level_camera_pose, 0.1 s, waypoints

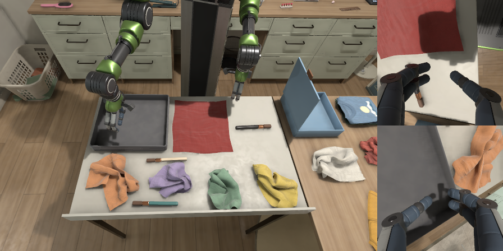R -275 757 498, -10 94 -33, -26 -35 -90, 27, tips 0 -22 145, 12 21 146, -12 21 146. L 252 779 700, -8 95 -29, 23 30 93, 34, tips 0 26 145, 12 -25 147, -12 -25 147. Base. Camera 868, 3 83 55, 100 -3 0
R431689374490594467474465410027t500500500i500500500m500500500 L563695425492595471523530593034t500500500i500500500m500500500 B500500500

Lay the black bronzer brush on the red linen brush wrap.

R431689374490594467474466410026t500500501i500500501m500500501 L563695425492595471523530593035t500501500 B512501511
